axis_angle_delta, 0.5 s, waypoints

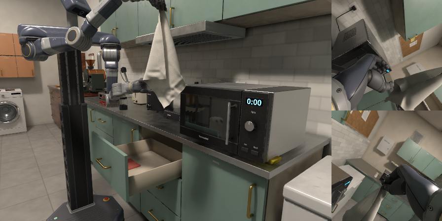R 697 173 1506, 55 17 -82, 81 13 58, 0, tips 13 43 125, 22 50 126, 4 51 127, -13 47 121, -27 49 109. L 559 224 1224, 97 -10 24, -10 -99 0, 42, tips 15 -18 125, 21 -75 125, 4 -76 126, -13 -76 122, -28 -78 109. Camera 1411 -346 1271, -78 59 -19, 60 80 0

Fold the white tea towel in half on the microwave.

right position: 0.2 -0.2 -0.1; rotation: 0.52 0.72 -0.46 0.1; thumb: 0.5 2.2 -1.0; index: -0.2 -1.2 -0.5; middle: 0.1 -0.8 -0.4; ring: 0.0 0.1 0.1; little: 0.0 0.0 0.0
left position: 5.6 -2.2 -0.8; rotation: 0.01 -0.04 1.00 13.3; gripper: 6.4; thumb: 0.0 1.1 0.0; index: 0.0 -1.0 0.0; middle: 0.0 -1.0 0.0; ring: 0.0 -1.1 0.0; little: 0.0 -1.1 0.0
